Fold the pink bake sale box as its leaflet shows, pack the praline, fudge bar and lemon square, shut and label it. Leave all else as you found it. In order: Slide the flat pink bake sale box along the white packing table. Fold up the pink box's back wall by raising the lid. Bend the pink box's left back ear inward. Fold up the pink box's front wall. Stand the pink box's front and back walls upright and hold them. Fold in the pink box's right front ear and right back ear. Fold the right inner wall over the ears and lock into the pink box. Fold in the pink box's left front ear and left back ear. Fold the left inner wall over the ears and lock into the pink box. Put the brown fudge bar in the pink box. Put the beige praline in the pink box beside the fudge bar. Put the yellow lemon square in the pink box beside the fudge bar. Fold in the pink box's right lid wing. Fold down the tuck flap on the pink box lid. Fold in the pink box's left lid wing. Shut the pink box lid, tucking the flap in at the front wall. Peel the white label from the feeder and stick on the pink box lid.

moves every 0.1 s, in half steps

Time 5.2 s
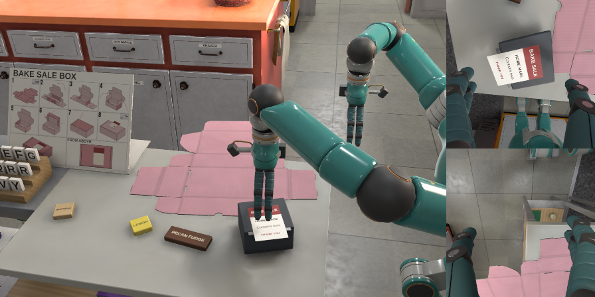C534 R581681535499600500484500401126t500425646i512574647m488574647e622638597 L512673455500600500516500599126t500575645i512426647m488426647e557629396

hold
R500496500 L500496500
R500486500e494500501 L500484500e496500499
R502472501e490492500 L503470500e496496499
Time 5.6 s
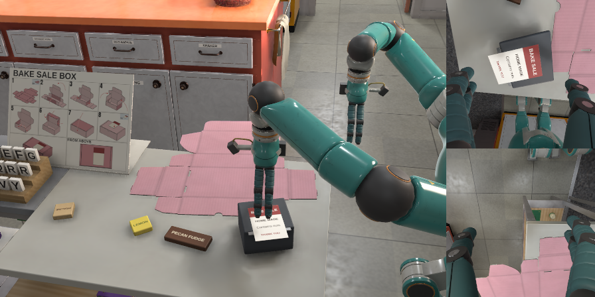C534 R581680535499600500484500401126t500425646i512574647m488574647e621638597 L512672455500600500516500599126t500575645i512426647m488426647e556629397

R500460500502500501500e490484500 L500460500e496486502
R500452500e490478497 L500452500499500502500e498478506
R500450500e492474497 L500448500e500472507
R500454500e494472498 L500454500e501470506
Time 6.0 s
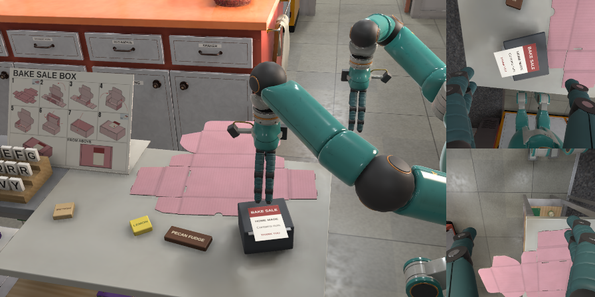C534 R582668535499600500484500401126t500425646i512574647m488574647e619633597 L512660454500600499516501599126t500575645i512426647m488426647e556624398

R500456500e497470498 L500456500e502466504
R500454500e497468498 L500454500e504464505
R500454500e497468498 L500454500e504464505
R500456500e497468498 L499456502502500501500e504464505
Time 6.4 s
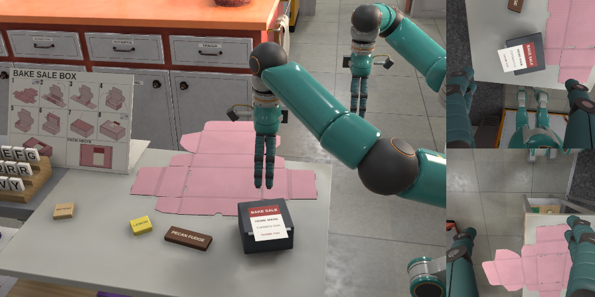C534 R582659535499600500484500401126t500425646i512574647m488574647e618626596 L512650454500600499516501599126t500575645i512426647m488426647e557616399

R500458500e497468498 L499458502e504466505
R500460500e497470498 L500460500e504466505
R500462500e498470499 L500460500e504466505
R500462500e498470499 L500462500e503466507
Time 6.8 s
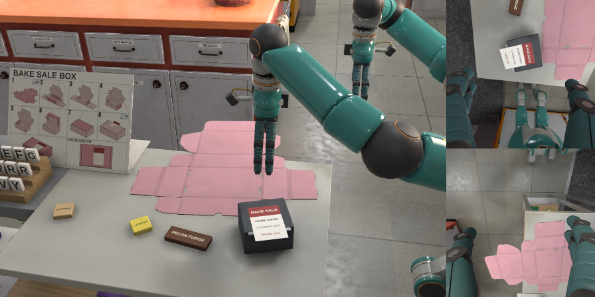C534 R582650535499600500484500401126t500425646i512574647m488574647e618619596 L512641454499600500516500599126t500575645i512426647m488426647e557609400

R500458500e497468498 L500458500e504464508
R500458500e495472496 L500460500e505462506
R500466500e497474498 L500468500e505466506
R497480500e498482499 L499482502498500499500e503478507
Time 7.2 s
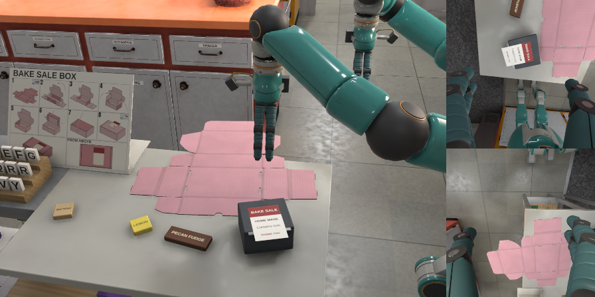C534 R582642535499600500484500401126t500425646i512574647m488574647e617613595 L512634454499600500516500599126t500575645i512426647m488426647e559601401

R497496500e496498499 L497498500
Re492506497 L497502500
hold
R500496500500500500500
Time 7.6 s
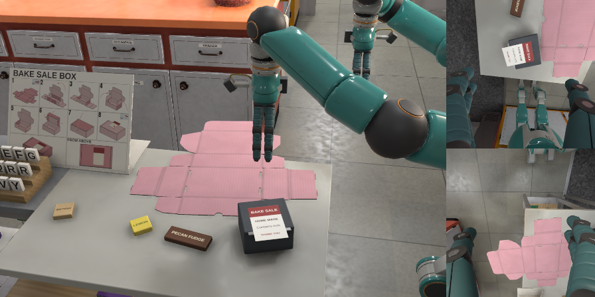C534 R581642535499600500484500401126t500425646i512574647m488574647e616613595 L512634455500600499516501599126t500575645i512426647m488426647e558600402

hold
hold
B500499501
B500498502
B500496504
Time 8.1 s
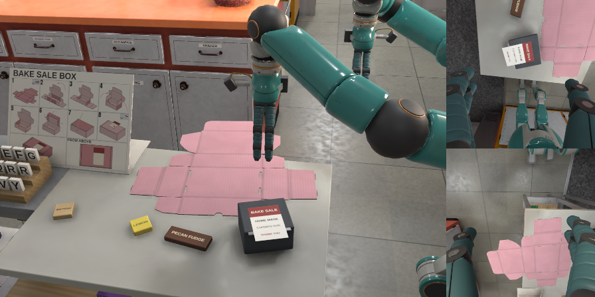C534 R581642535499600500484500401126t500425646i512574647m488574647e616613595 L512634454500600499516501599126t500575645i512426647m488426647e559600402

B500494506
B500491508
B499490510
B499488511
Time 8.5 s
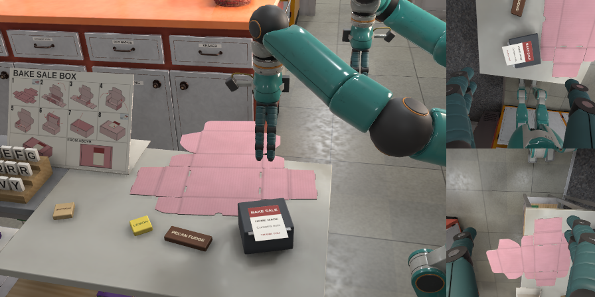C534 R580642536499600500486500401126t500425646i512574647m488574647e613613597 L513634454500600499513501599126t500575645i512426647m488426647e561600403

B500486513
B500485515
B499483517
B499481518
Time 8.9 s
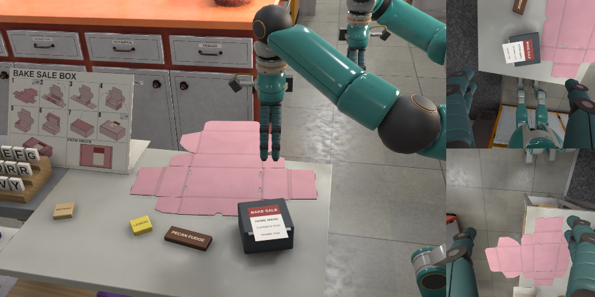C534 R578642539499600500490500401126t500425646i512574647m488574647e609613601 L514634454500600499510501600126t500575645i512426647m488426647e565600405

B500479520
B500478521
L497500500501500498500 B499476523
L500500500 B499475524
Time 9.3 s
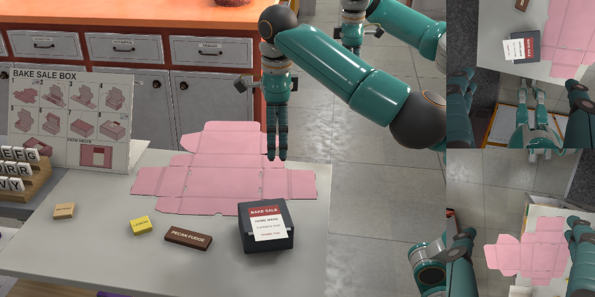C534 R575642543499600500497500400126t500425646i512574647m488574647e602613607 L517634454501600500503500600126t500575645i512426647m488426647e571600408

B500474526
B500472527
B499471528
B499469530
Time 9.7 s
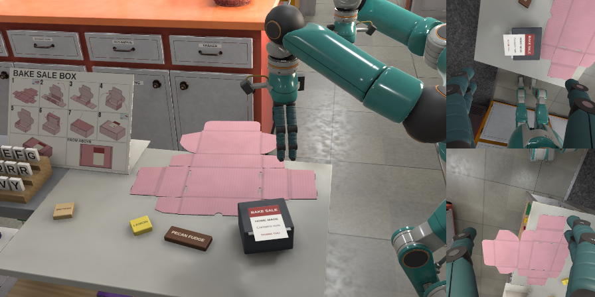C534 R571642547499600500505500400126t500425646i512574647m488574647e593613613 L521634454501600500495500600126t500575645i512426647m488426647e577600412

B500468531
B500467532
B500466533
B499465534
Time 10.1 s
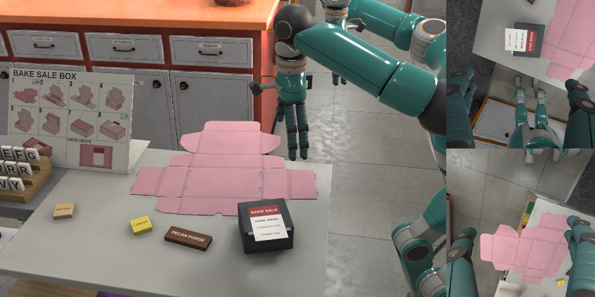C534 R566642551499600500515500401126t500425646i512574647m488574647e581613619 L525634454501600500485500599126t500575645i512426647m488426647e585600418

B499464534
B500463535
B500462536
B500462537
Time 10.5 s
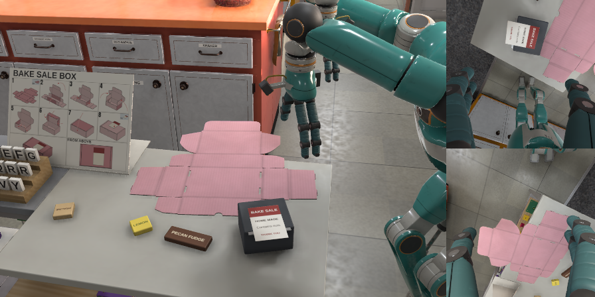C534 R560642556499600500525500403126t500425646i512574647m488574647e567613625 L529634455501600500475500597126t500575645i512426647m488426647e593600426

B500461538
B499460539
B499459539
B500459539
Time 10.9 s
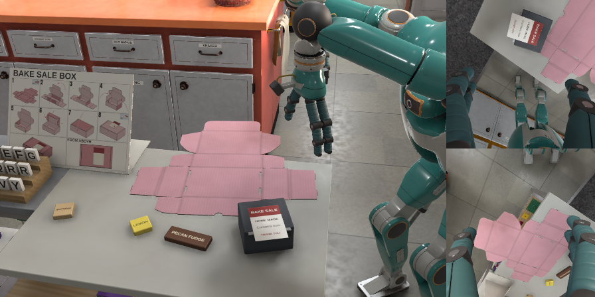C534 R553642561499600500536500407126t500425646i512574647m488574647e552613630 L534634456501600500464500593126t500575645i512426647m488426647e600600435

R500500500 B500459540
B500459540
B500459540
B500459540
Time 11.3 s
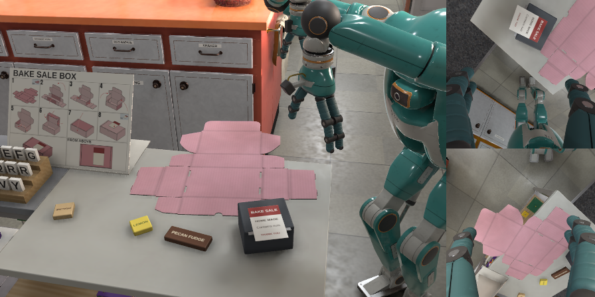C534 R545642564499600500546500411126t500425646i512574647m488574647e535613633 L538634458501600500454500589126t500575645i512426647m488426647e607600445

B500459540
B499459539
B499459539
B500459539
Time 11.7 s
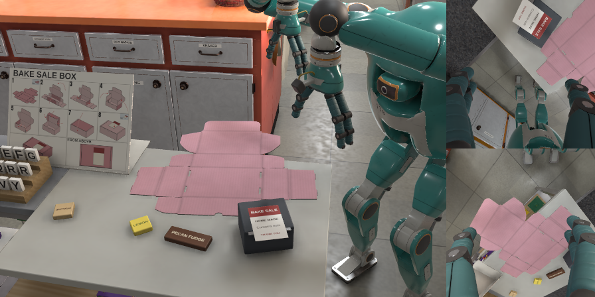C534 R536642567500600499557500418126t500425646i512574647m488574647e519613634 L542634461500600500443500582126t500575645i512426647m488426647e612600456

B500459540
B500460539
B500461538
B500462537
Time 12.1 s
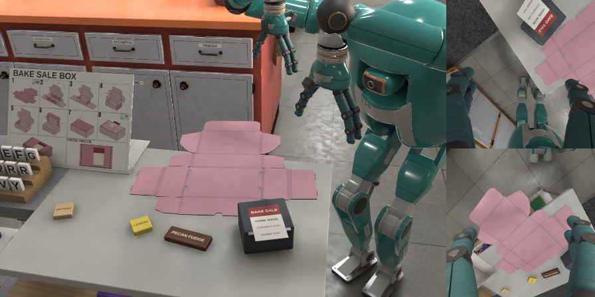C534 R527642568500600499566500425126t500425646i512574647m488574647e503613633 L546634464500600500433500574126t500575645i512426647m488426647e616600467

B499463536
B499463536
B500464535
B500464534
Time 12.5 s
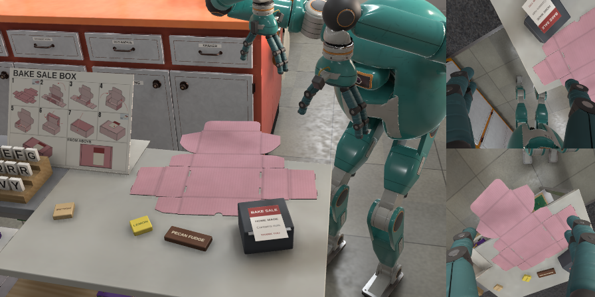C534 R520642568500600499574500433126t500425646i512574647m488574647e488613630 L550634467500600500426500567126t500575645i512426647m488426647e619600477

B499466532
B499467532
B500468531
B500469530
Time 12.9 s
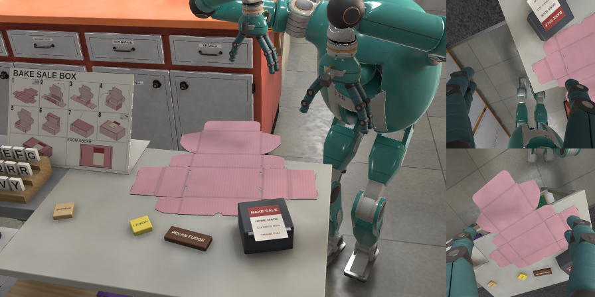C534 R513642568500600499580500439126t500425646i512574647m488574647e475613626 L552634469500600500420500560126t500575645i512426647m488426647e620600487

B500471528
B499472527
B499473526
B499475524
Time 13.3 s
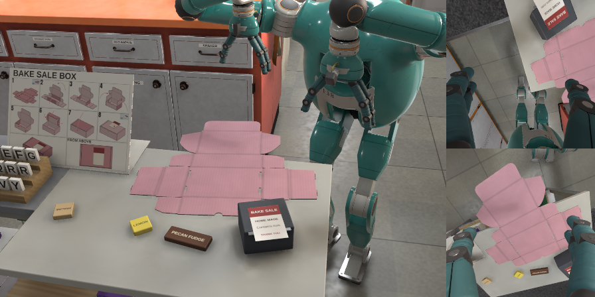C534 R507642567500600499585500447126t500425646i512574647m488574647e464613622 L554634472500600501415500552126t500575645i512426647m488426647e620600495

B500477523
B500478521
B500479520
B499481518
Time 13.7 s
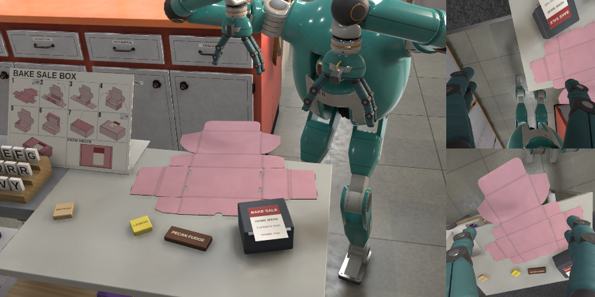C534 R502642566500600499588500453126t500425646i512574647m488574647e456613618 L555634474500600501412500547126t500575645i512426647m488426647e620600502

B499483516
B499485515
B500487513
B500489511
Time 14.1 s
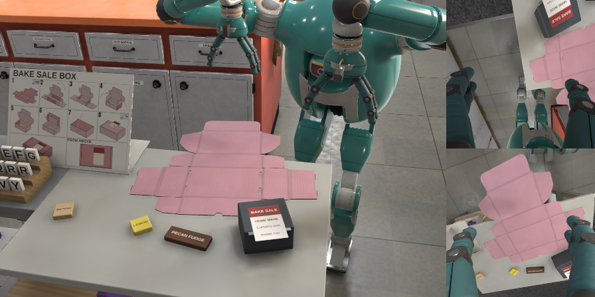C534 R499642565500600499590500457126t500425646i512574647m488574647e451613615 L556634476500600501410500543126t500575645i512426647m488426647e620600506

B500490509
B500492508
B500494506
B499496504
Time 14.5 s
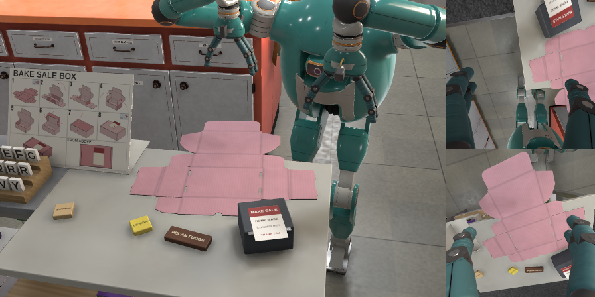C534 R497642565500600499591500459126t500425646i512574647m488574647e448613614 L557634477500600501409500541126t500575645i512426647m488426647e620600509

B499498502
hold
hold
hold
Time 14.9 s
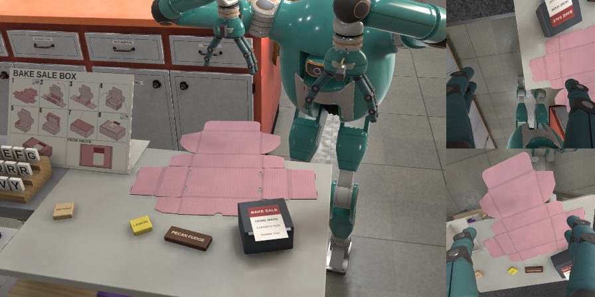C534 R497642565500600499591500459126t500425646i512574647m488574647e447613614 L557634477500600501408500540126t500575645i512426647m488426647e620600509

R492512497500506493500t500507500i500493500m500493500e495496524 Lt500492500i500508500m500508500
R485524494499514484500t500512500i500488500m500488500e492496546 Lt500488500i500512500m500512500
R471544489500526473500t500511500i500489500m500489500e486506571 Lt500489500i500511500m500511500
R461560486500536463500t500509499i500490499m500490499e488514582 Lt500491500i500511500m500511500
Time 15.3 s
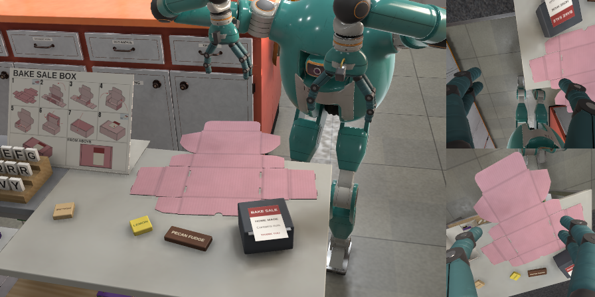C534 R494647563511599499586490450110t500436646i512563647m488563647e446613622 L557634477500600501408500540110t500564646i512437647m488437647e620600509

R454570485500540456500t500507500i500489500m500489500 Lt500493500i500511500m500511500
R454574485498542454500t500506500i500489500m500489500 Lt500494500i500511500m500511500
R454572482497542456500t500506500i500488500m500488500 Lt500494500i500511500m500511500
R457566484498540459500t500507500i500489500m500489500 Lt500494500i500511500m500511500
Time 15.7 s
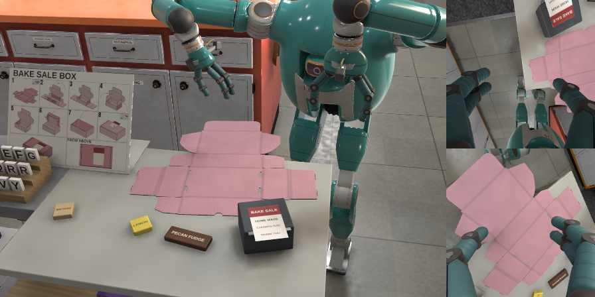C534 R486661560538592492563468430092t500443646i512552647m488552647e445616638 L557634477500600501408500540091t500557646i512448647m488448647e620600509

R468552489498530469500t500507500i500489500m500489500 Lt500493500i500511500m500511500
R479534492500520480500t500508500i500488500m500488500 Lt500492500i500511500m500511500
R491514496500510490500t500509500i500488500m500488500 Lt500491500i500512500m500512500
R498504499t500509500i500488500m500488500 Lt500491500i500512500m500512500
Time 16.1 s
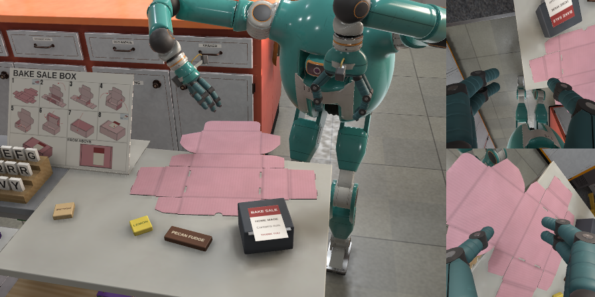C534 R480670557555582482540456419066t500453646i512536647m488536647e445617643 L557634477500600501408500540067t500547646i512463647m488463647e620600509

Rt500509500i500488500m500488500 Lt500491500i500512500m500512500
Rt500510500i500488500m500488500 Lt500491500i500513500m500513500
Rt500512500i500487500m500487500 Lt500489500i500513500m500513500
Rt500512500i500489500m500489500 Lt500488499i500511499m500511499
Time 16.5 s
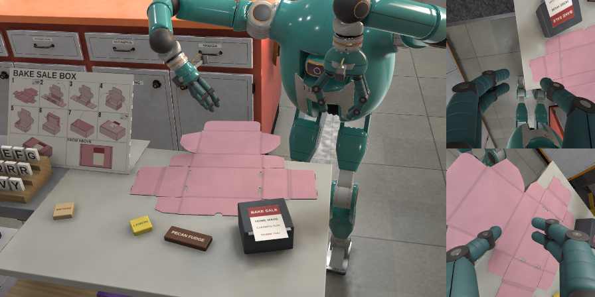C534 R480670557554582482540456419040t500465646i512522647m488522647e445617643 L557634477500600501408500540040t500536646i512478647m488478647e620600509

Rt500513500i500494500m500494500 L496502502502502501500t500487499i500506499m500506499
Rt500513500i500496500m500496500 L491506506502508504500t500487500i500504500m500504500
Rt500505499i500498499m500498499 L483510510503514507500t500488500i500502500m500502500
Rt500507497i500493497m500493497 L474514516506520509500t500497499i500504499m500504499
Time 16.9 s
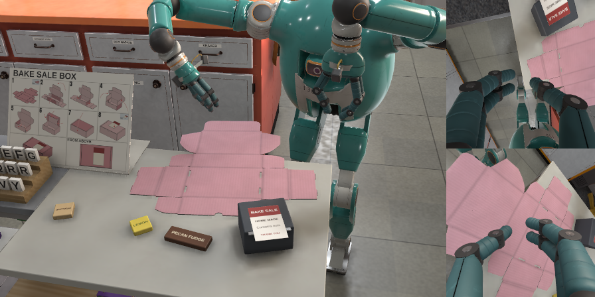C534 R480670557554582482540456419019t500479646i512515647m488515647e445617643 L555635478498600502411497545018t500520646i512485647m488485647e620601509

Rt500505500i500499500m500499500 L466520523509528514500t500500499i500501500m500501500e500510497
Rt500507498i500496499m500496499 L459524530510534520500t500496499i500502499m500502499e501506496
R500500500t500511496i500493497m500493497 L454524536511538523500t500488497i500506498m500506498e505512496
Rt500500501i500502501m500502501 L446524545513542527500t500483494i500511496m500511496e496516495
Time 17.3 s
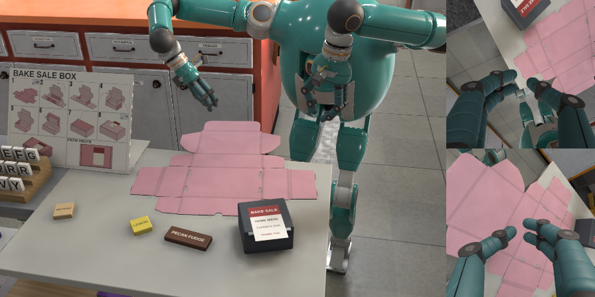C534 R480670557554582482540456419005t500487643i512510645m488510645e445617643 L546639485486598511425482564010t500515644i512488646m488488646e619603508

L440526553514546532500t500502501i500498501m500498501e497520493
L437524560513548537500t500507503e500522493
L438520566514548542500t500508504e501524491
L435514574515548548500e503524492
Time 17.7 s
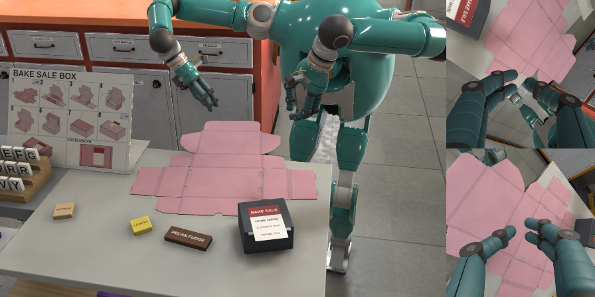C534 R480670557554582482540456419012t500485646i512514647m488514647e445617643 L532644498468590529460460582010t500515645i512487646m488487646e619608507

L435510577515546551500e505530494
L434500578515542555500e500534493
L436492579516538560500e505534494
L440486577515532565500e505532494
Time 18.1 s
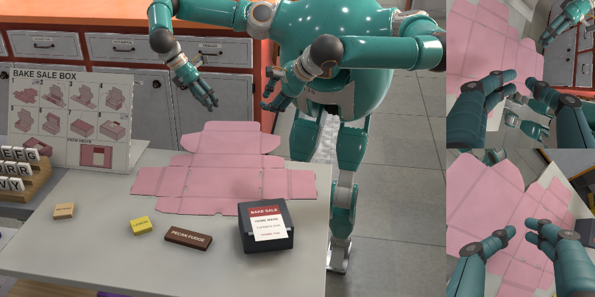C534 R480670557554582482540456419012t500485646i512514647m488514647e445617643 L517644515448569551507444583012t500515645i512486646m488486646e619614505

L439474572515522568500e506532495
L438466562515510568500e499536494
L440462546516498563500e504540495
L439454527518484560500e502534497
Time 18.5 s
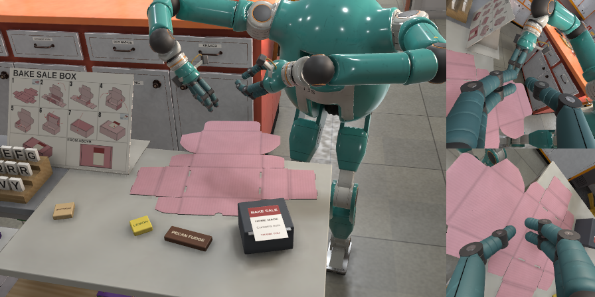C534 R480670557554582482540456419012t500485646i512514647m488514647e445617643 L503636529428531561541449575012t500515645i512486646m488486646e619621504

L439458506522472548500e494532498
L442462485524462535500e493526500
L445474468528456520500e490522500
L447490454533452506500e486518502
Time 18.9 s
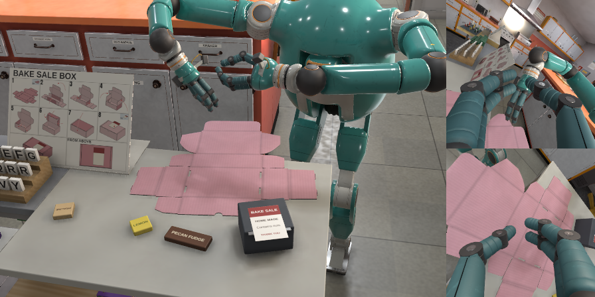C534 R480670557554582482540456419012t500485646i512514647m488514647e445617643 L490628526409501542535446577012t500515645i512486646m488486646e618626504

L451506448535452493500e483512503
L458520445537452482500
L466540451539456474500e482506504
L476552461539460469500
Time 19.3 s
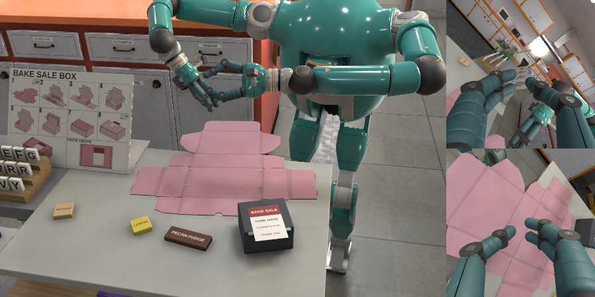C534 R480670557554582482540456419012t500485646i512514647m488514647e445617643 L481632514401504510503425566012t500515645i512486646m488486646e614628505

L485570472540464462500e477500505
L497578483538468458500e479498505
L507578497534474456500e481494506
L517578510530480455500e481494506
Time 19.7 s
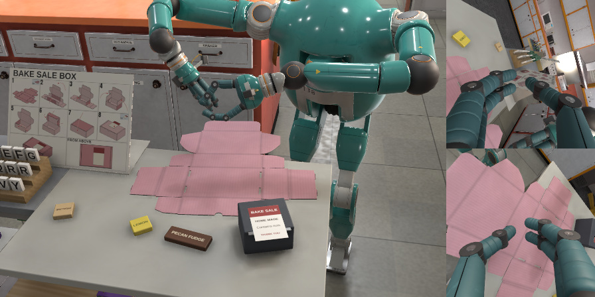C534 R480670557554582482540456419012t500485646i512514647m488514647e445617643 L480648510406533492467415540012t500515645i512486646m488486646e609628506

L524580522527484455500e481496506
L531574529524488456500e481498506
L534562535523492458500e484494506
L535556537521496461500e484496506
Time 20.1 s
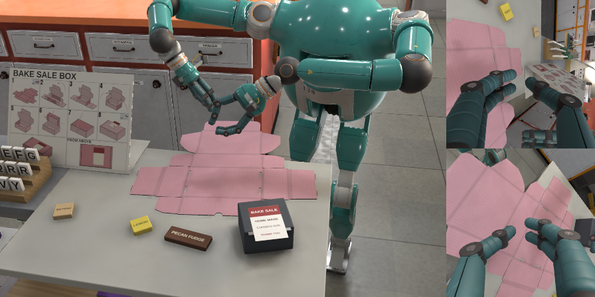C534 R480670557554582482540456419012t500485646i512514647m488514647e445617643 L486665516422563493437424520012t500515645i512486646m488486646e605627507

L536548538518498464500e486496505
L536538536516500467500e489496505
L533532533513502472500
L527524527511502478500
